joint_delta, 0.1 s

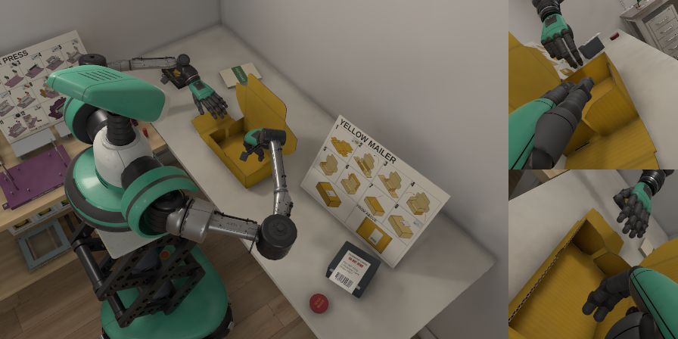R joints 82 51 -76 112 95 -58 -38, 457 -58 908, 15 2 -99, -1 100 1, 32, tips 15 23 124, 24 70 126, 6 71 125, -10 40 66, -22 39 59. L joints 52 73 -57 94 138 -67 -86, 439 249 859, -3 -39 -92, -8 92 -38, 29, tips 56 -104 74, 27 -143 97, 4 -153 102, -18 -145 98, -40 -123 85. Torso joints 221. Base. Camera -102 -839 2061, 35 50 -79, 81 -58 -1

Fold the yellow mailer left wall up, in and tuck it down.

R499478493499479507524501t500500500i500500500m500500500r500500500l500500500 L500533515467495459463500t500500500i500499499m500501501r500500500l500500500 B500500500
